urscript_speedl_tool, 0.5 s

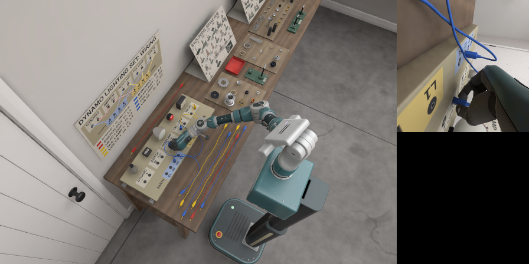R -124 1463 678, -81 56 19, -26 -4 -97, 2, tips 11 36 124, 16 61 126, 7 45 63, -10 43 56, -22 42 51. Base. Camera 1482, 2 89 46, 100 -2 0

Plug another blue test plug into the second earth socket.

speedl(in_tool([-0.040, 0.066, -0.115, 0.14, 0.38, 0.73]), a=5)
rq_move(220)
set_thumb([0.003, -0.016, 0.000])
set_index([-0.002, 0.011, 0.000])
set_middle([0.000, -0.002, 0.010])
set_ring([0.000, -0.003, 0.009])
set_little([-0.001, -0.003, 0.008])
set_base([0.000, 0.000, 0.000])
